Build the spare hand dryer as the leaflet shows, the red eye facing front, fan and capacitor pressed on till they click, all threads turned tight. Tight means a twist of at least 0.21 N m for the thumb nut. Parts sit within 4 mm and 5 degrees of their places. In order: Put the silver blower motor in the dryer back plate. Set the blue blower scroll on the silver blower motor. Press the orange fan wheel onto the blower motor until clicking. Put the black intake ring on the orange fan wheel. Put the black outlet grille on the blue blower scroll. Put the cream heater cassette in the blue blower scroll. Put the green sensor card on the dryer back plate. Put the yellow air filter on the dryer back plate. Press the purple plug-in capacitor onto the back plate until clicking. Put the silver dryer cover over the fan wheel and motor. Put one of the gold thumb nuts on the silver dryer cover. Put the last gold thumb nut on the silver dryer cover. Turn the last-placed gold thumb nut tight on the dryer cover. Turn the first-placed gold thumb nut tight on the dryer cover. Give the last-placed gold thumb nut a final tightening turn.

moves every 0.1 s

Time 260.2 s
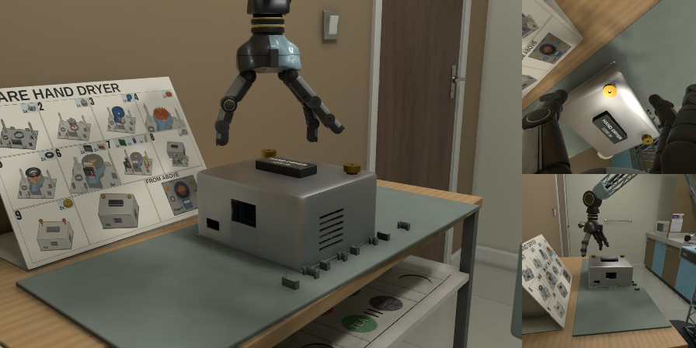C513 R504539497500600499598500519143t500416676i530624657m500582678r470622659e543411405

R501500500500479500500t500509500m500490500
R501500500500477500500t500508500m500489500
R500499500500476500500t500506499m500489500
R500499500500476500500t500506499m500489500
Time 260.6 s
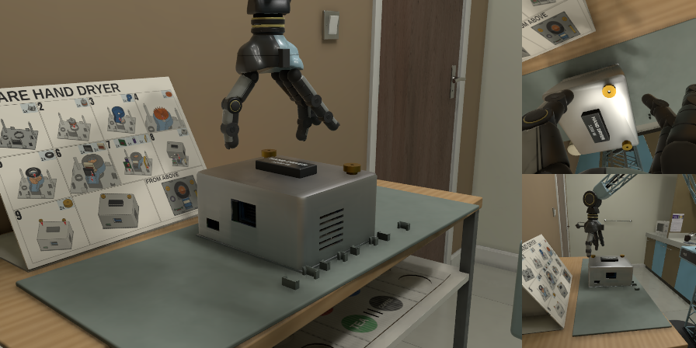C513 R504539497501600500588500547122t500425676i530624657m500570678r470622659e546410407

R500500500500476500500t500506499m500489500
R501500500500476500500t500508500m500489500
R501500500499476500500t500508500m500489500
R500500500499477500500t500509500m500489500
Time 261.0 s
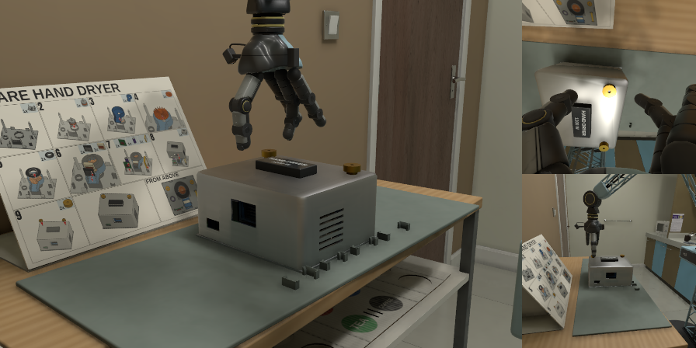C513 R504538497501600499562500578098t500433676i530624657m500555678r470622659e549409410

R500500500500476501500t500509500m500489500
R501499500500476501500t500509500m500488500
R501499500500476500500t500509500m500488500
R500500500500476500500t500509500m500488500
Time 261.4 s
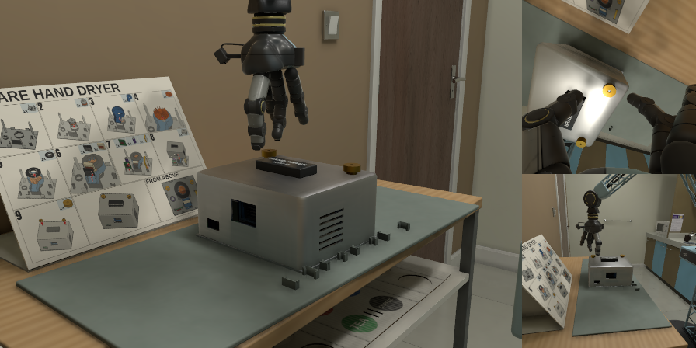C513 R505538497500600499530501595075t500443676i530624657m500541678r470622659e553408412

R499500500500476500500t500509500m500488500
R501499500500477500500t500510500m500495500
R501500500500477500500t500511500m500495500
R501500500500477500500t500512500
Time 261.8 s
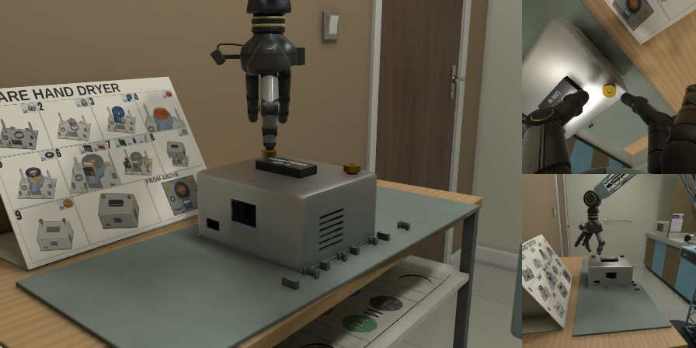C513 R504538497501600499495501600054t500454676i530624657m500531678r470622659e556407414

R500500500500478500500t500512500
R500500500500481500500t500512500
R500500500500486500500t500502499i500499501m500494499r500502498
R500500500500492500500t500501500i500500499m500499500
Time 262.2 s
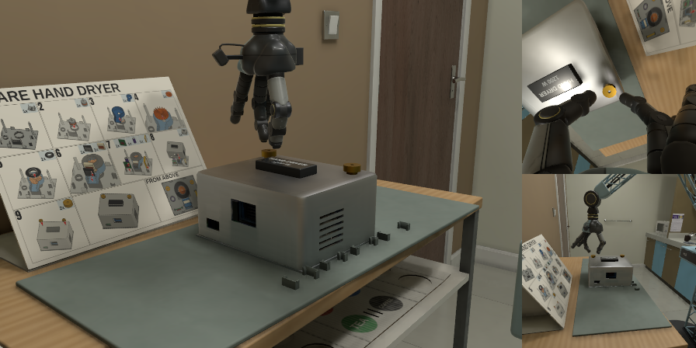C513 R505538497501600500467501594039t500466676i530624657m500528678r470622659e559407416

R500500500500497500500t500503500m500501500r500503497
R500500500500499500500t500504499i500500499m500497499r500503497
Rt500509498i500497503m500489497r500499500
Rt500502500i500501500m500502500r500503497
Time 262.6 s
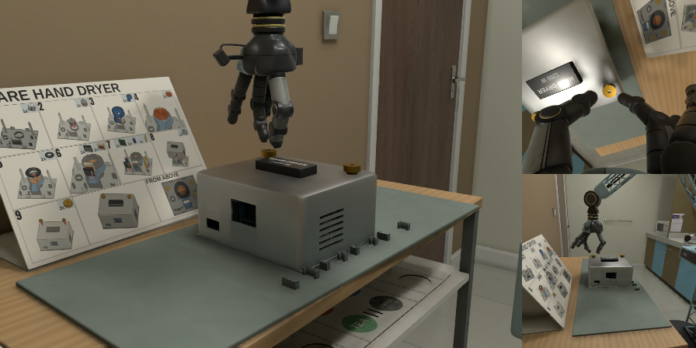C513 R505538497501600500464501593035t500468675i530624657m500526677r470621660e559407416

Rr500503497
Rr500507494
Rm500503501
Rr500505496
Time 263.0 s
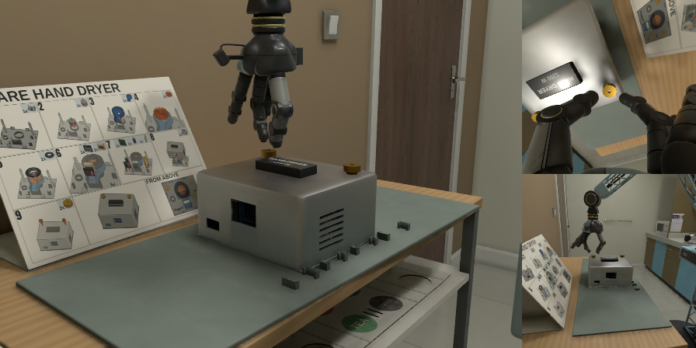C513 R505538497501600500464501593035t500470675i530625657m500528678r470621661e559407416

Rr500502498
R500502500500503500500r500501499
R500504500500507500500
R500507500500512500500
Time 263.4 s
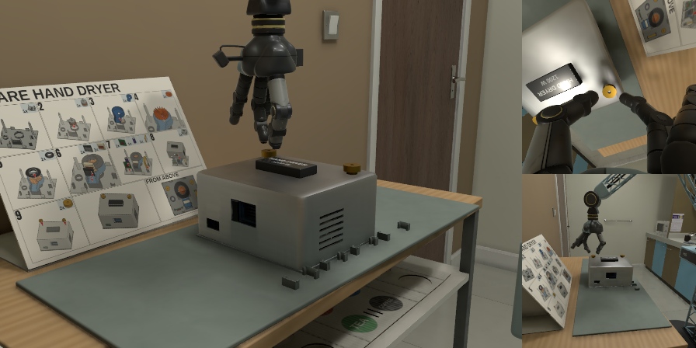C513 R504539497501600500468501595036t500469676i530625657m500529678r470624657e558407416

R501509500500515500500
R501511500500513500500
R500512500500509500500
R500510500
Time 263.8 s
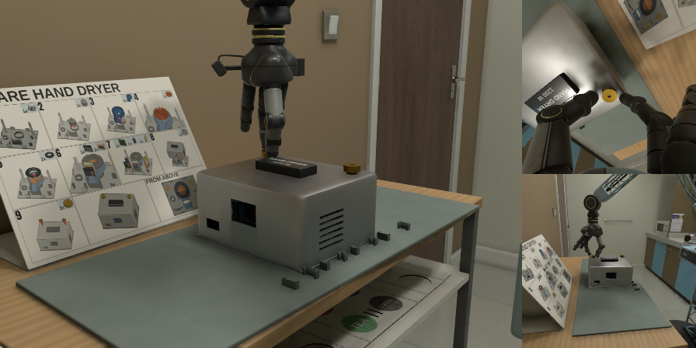C513 R505544497501600499486501599036t500469676i530625657m500529678r470625657e555409417

R500507500
R500504500
R501504500500500500500
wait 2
Rt500503500m500497500
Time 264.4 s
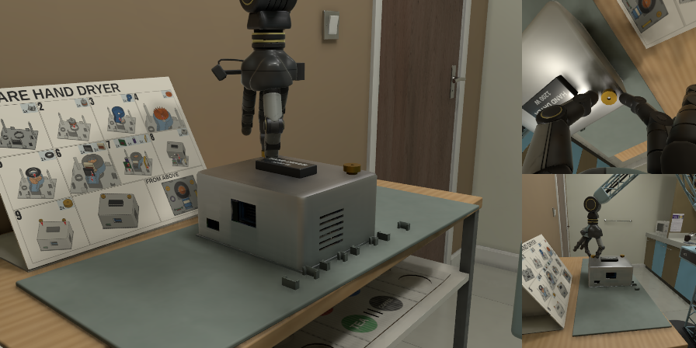C513 R505545497501600500487500599036t500469675i530625657m500528678r470625657e555410417

Rt500506500m500494500
Rt500509500m500491500
R500504500500500500500t500514496i500497502m500480493r500497502
Rt500527489i500494505m500460480r500494505
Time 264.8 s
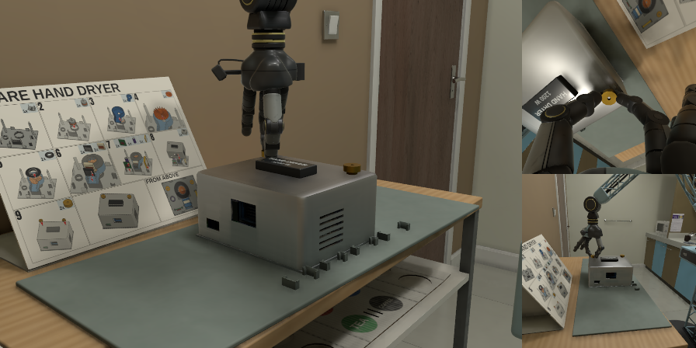C513 R504545497500600499488501599024t500475675i530624658m500522677r470624658e555410417

Rt500535481i500493506m500448466r500493506
Ri500492506m500450467r500492506
Rt500535482i500492506m500449467r500492506
R501502500500504500500i500492506r500492506
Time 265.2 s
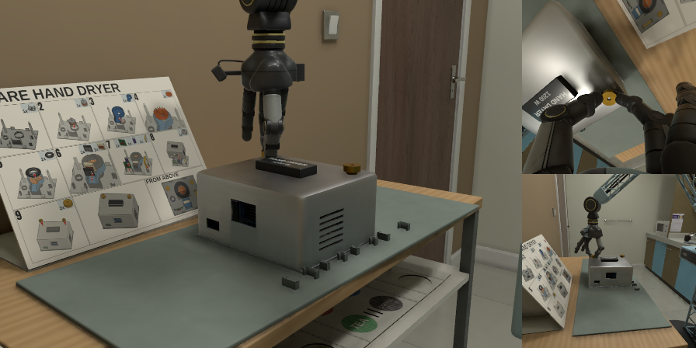C513 R504545497500600499488501599020t500478674i530613666m500521676r470613666e555410417

R501502500500510500500i500492505r500492505
R500502500500516500500i500492505r500492505
R500502500500518500500i500492505r500492505
R500502500500518500500i500492505r500492505
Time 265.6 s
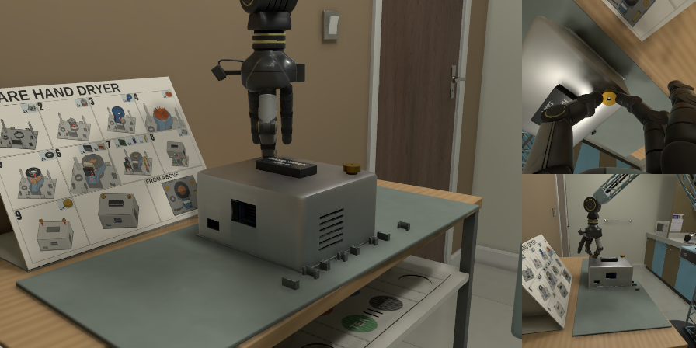C513 R505545497500600499510501600020t500478674i530604672m500521676r470604672e553410416

R500502500500517500500
R500502500500516500500
R500502500500516500500
R500502500500516500500
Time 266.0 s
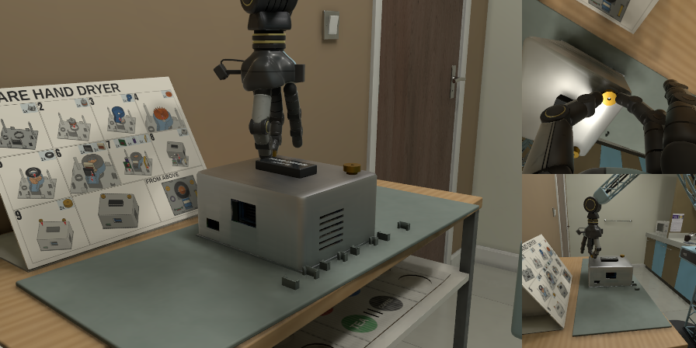C513 R504545497500600499529501596020t500478674i530599675m500521676r470599675e551410414

R500502500500516500500
R500502500500516500500
R500502500500516500500
R500502500500513500500
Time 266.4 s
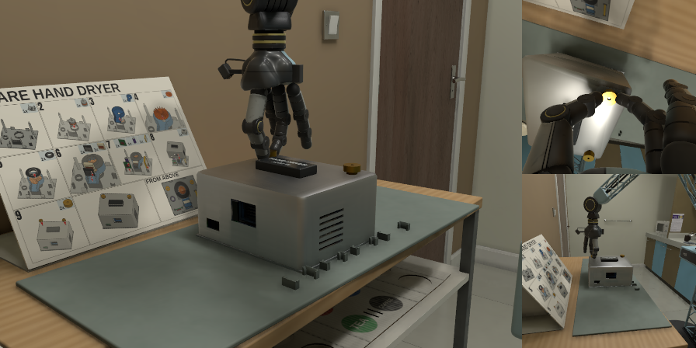C513 R504545497500600499551501586020t500478674i530599675m500521676r470599675e549411413

hold
hold
R500502500500507500500
R500502500500512500500
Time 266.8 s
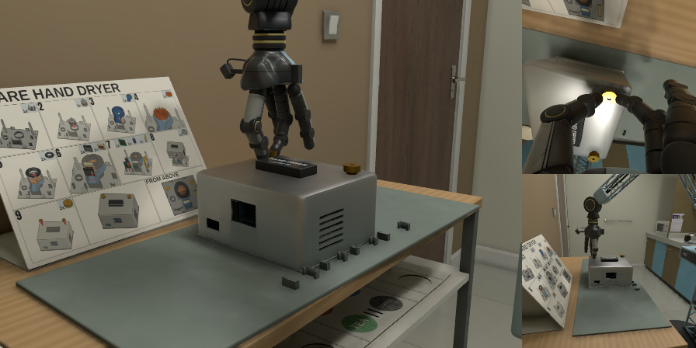C513 R505545497500600499557501582020t500478674i530599675m500521676r470599675e549411412

R500502500500514500500
R500502500500514500500
R500502500500514500500
R500502500500513499500
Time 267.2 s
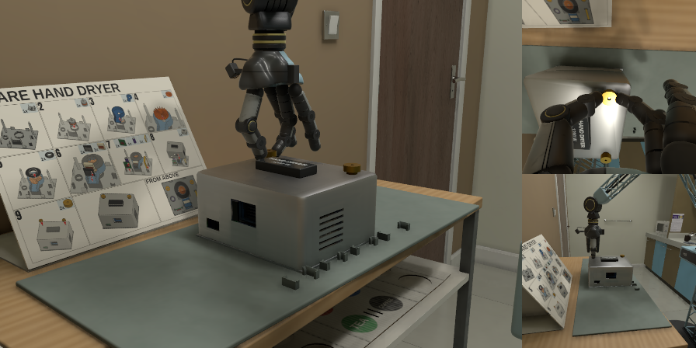C513 R505545497500600500570500571020t500478674i530599675m500521676r470599675e547411411

R500502500500509499500
R500502500500505500500
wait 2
Rt500518493m500471487
Rt500499500m500499500
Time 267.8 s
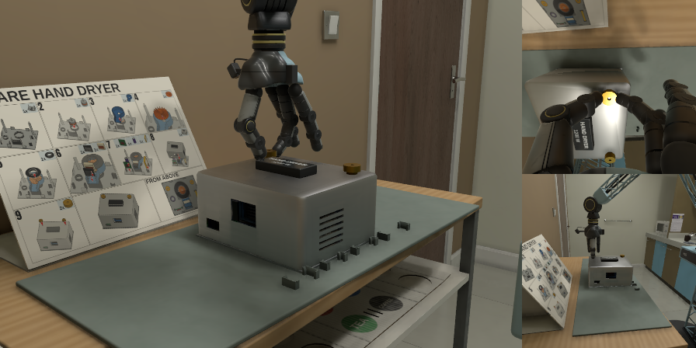C513 R504545497500600500573500569021t500477674i530599675m500521676r470599675e546411411

Rm500500501
R501503500
R501503500t500500499m500500499
Rm500501500
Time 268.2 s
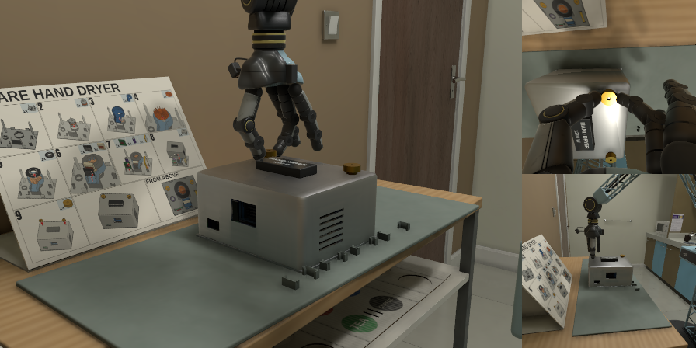C513 R505545497500600500574500567025t500475674i530599675m500523676r470599675e546411411

Rt500498500m500503500
hold
Rm500503501
Rm500503501
Rt500498501
hold
Rm500503501
R500500500m500503501
R500495500t500498500
R504489497500499500500t500498500m500503501
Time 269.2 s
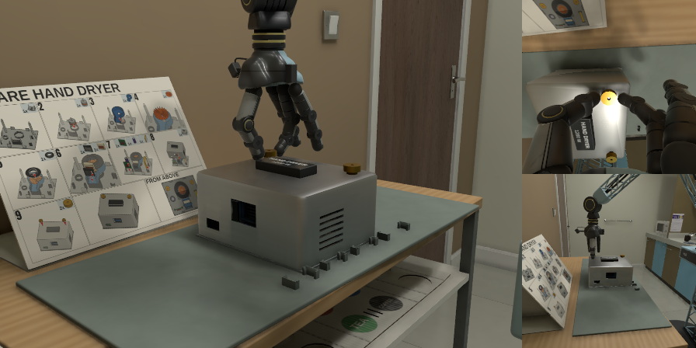C513 R504545497500600500574500567030t500473674i530599675m500526677r470599675e546411410

R510483490500496500500t500499501i500510494r500510494
R518482483500493500500t500498501i500515491r500515491
R524486478500491500500t500498501i500515490r500515490
R525492478500491500500t500498501i500512491r500512491
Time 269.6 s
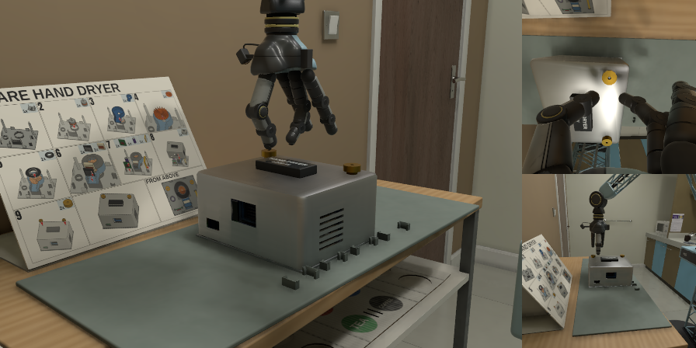C513 R510539492500600500569500572033t500471675i530611668m500527677r470611668e554404405

R521496481500493500500i500509493m500501501r500509493
R519497482499493499500i500509493r500509493
R521497480499492499500i500506495r500506495
R523498479499492499500
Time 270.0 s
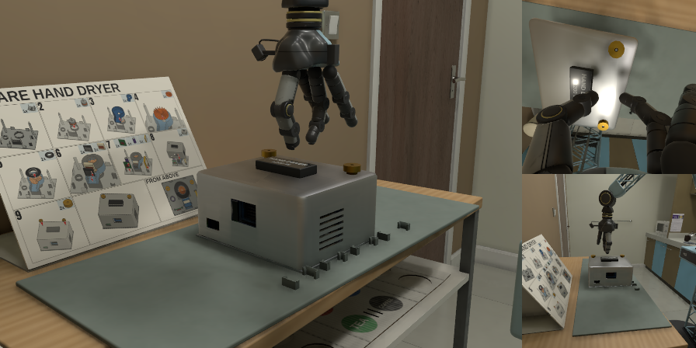C513 R520537482500600500559500581036t500469676i530623659m500529678r470623659e561398399

R522499481500493500500
R520500483500493500500r500501499
R520501481499493499500
R522502480499492499500
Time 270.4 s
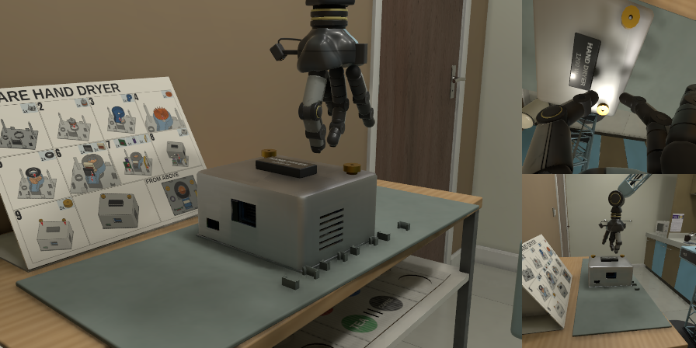C513 R529536474500600500550500587036t500469676i530624657m500529678r470624658e569393394

R523504479500492500500
R520504481500493500500r500502498
R513503487500495500500
R506502494
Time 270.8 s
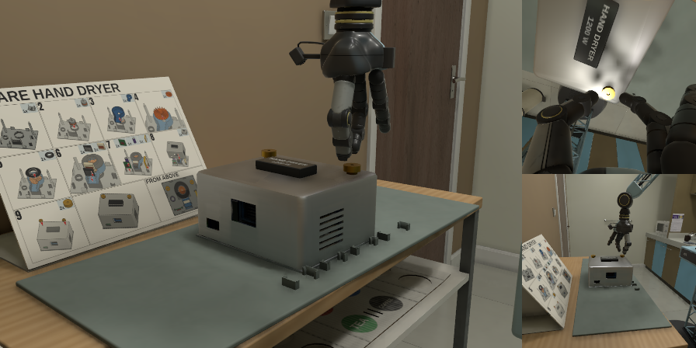C513 R537538466500600500541500591036t500469676i530624657m500529678r470623659e575390390

R503501498
hold
hold
hold
hold
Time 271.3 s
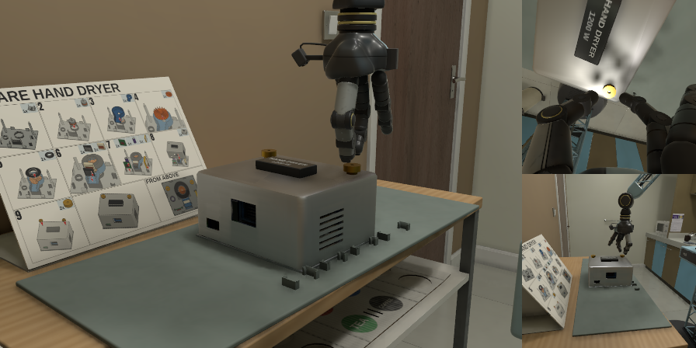C513 R538538466500600500540500592036t500469676i530624657m500529678r470623659e576389390

R501504500500498500500
R501508500500496500500
R501513500499495499500
R501515499500495499500
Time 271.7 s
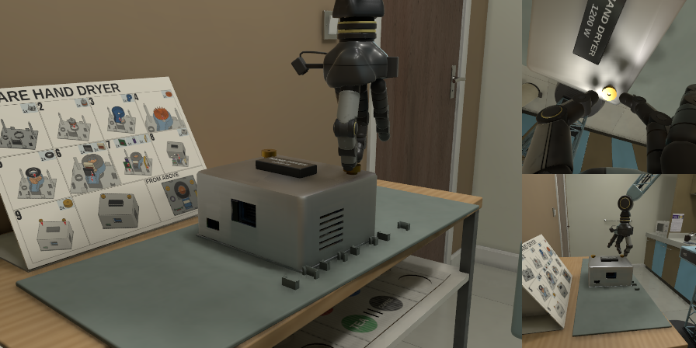C513 R538542466501600499535500594036t500469676i530624657m500529678r470623659e574391392

R500513500500497500500
R500509500
R500505500
Rm500501500
hold
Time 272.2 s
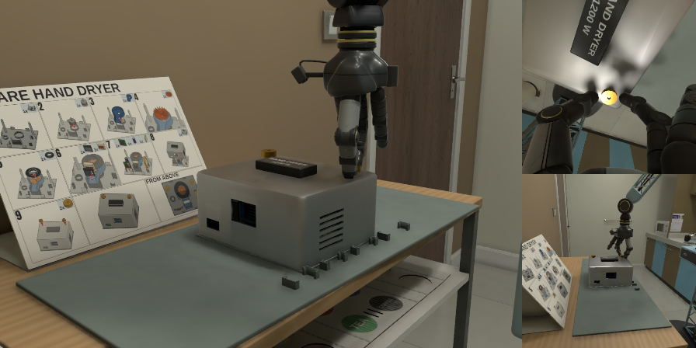C513 R538545466501600499533501594036t500470675i530624657m500529678r470623659e573392394

hold
Rt500499501
Rm500501501
Rt500500501m500500501r500502498
R499504500t500504501m500496501
Rt500504500m500492500
Rt500505500m500495500
Rt500506500m500495500
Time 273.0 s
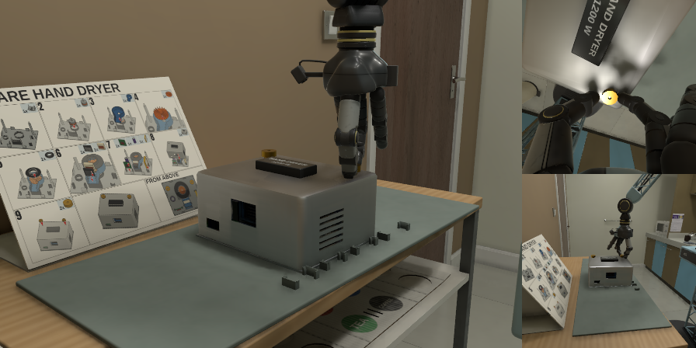C513 R538545465500600499533501594030t500472676i530624657m500524678r470622659e573392394

Rm500501500
Rt500505500
R500505501t500501500m500499500
Rt500515495i500498502m500477492r500500499
Rt500529487i500495504m500457478r500497502
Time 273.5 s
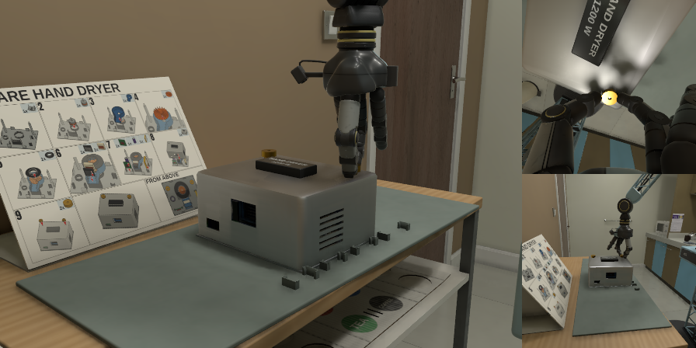C513 R538545466500600499533501594022t500477675i530624658m500522677r470620661e573392394

Rt500538480i500491507m500446465r500494505
Ri500492506m500448466r500494505
R500503500501501500500i500492506r500495503
R500503500501507500500i500492505r500496503
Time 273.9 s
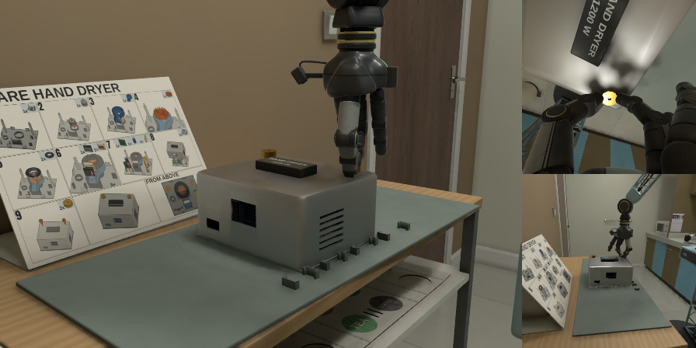C513 R538545466500600499535501594020t500478674i530613666m500521676r470611668e572392394

R500503500501513500500i500492505r500496502
R500503500500517499500i500492505r500494504
R500503501500518499500t500534482i500492505m500447466r500496502
R500503501500518500500i500492505r500495503
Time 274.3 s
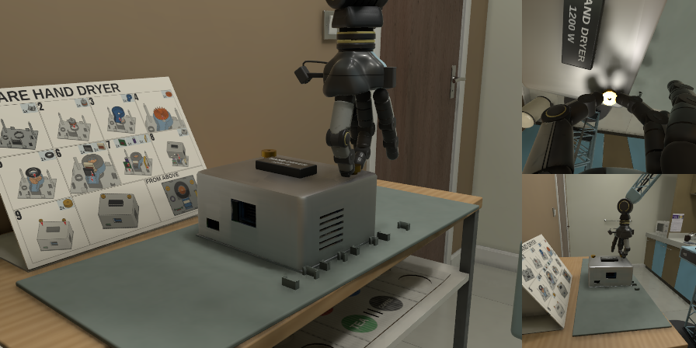C513 R538545466501600499553501585020t500478674i530604672m500521676r470606671e571392393

R500503500501517500500i500492504
R500503500501516500500r500496502
R500503500500515500500
R500503501500515500500i500497501r500497501
